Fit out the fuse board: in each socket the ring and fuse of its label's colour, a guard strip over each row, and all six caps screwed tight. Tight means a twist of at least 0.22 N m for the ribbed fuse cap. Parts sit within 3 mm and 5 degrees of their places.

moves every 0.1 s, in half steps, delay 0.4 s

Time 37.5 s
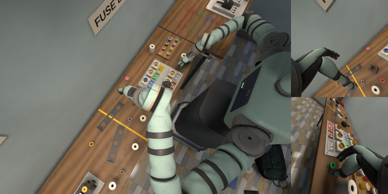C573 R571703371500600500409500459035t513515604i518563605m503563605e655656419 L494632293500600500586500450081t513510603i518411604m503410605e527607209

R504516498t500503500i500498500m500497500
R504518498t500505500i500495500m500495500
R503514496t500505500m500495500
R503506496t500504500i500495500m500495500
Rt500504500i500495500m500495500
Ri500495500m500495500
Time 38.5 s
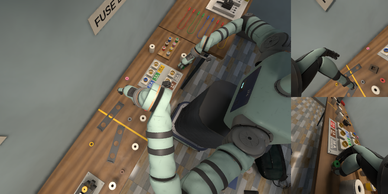C573 R572708370500600500409500459020t513522604i518555605m503555605e656659417 L494632293500600500586500450081t513510603i518411604m503410605e527607209

Rt501512497i499493498m500497498
R502496499t501515496i500492497
R502486499i500492497m500496498
R499470498503498501500t500515496i500490497m501494498
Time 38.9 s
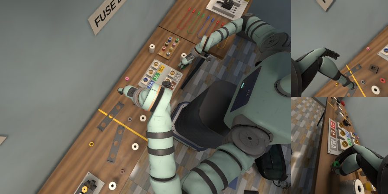C573 R572708370500600500409500459017t513522605i517553605m503552606e656659417 L494632292500600500586500450081t513510603i518411604m503410605e527607209

R489444497t500514496
R477426494504500503500
R450432488505500502500
R424448481505500502500
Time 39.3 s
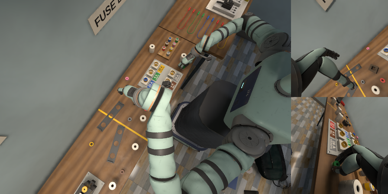C573 R571703370500600501409500458015t513524604i518552605m503552605e655657418 L494632293500600500586500450081t513510603i518411604m503410605e527607209

R409468478506500503500t502515496
R404486476506500503500t502516495i499490496m500493497
R403494475506500503500
R403496475507500505500
